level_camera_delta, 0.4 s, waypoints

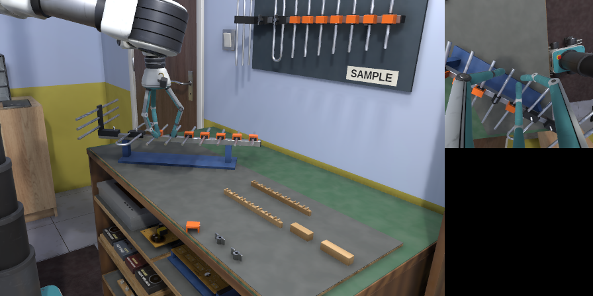R -192 318 1085, 1 100 1, -100 1 9, 30, tips 0 -43 199, 9 6 200, -9 5 200. Base. Camera 453, 1 32 95, 100 -2 0

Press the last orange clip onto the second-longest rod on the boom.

R549531353499497501501t500500500i501500500m500500500 B500500500
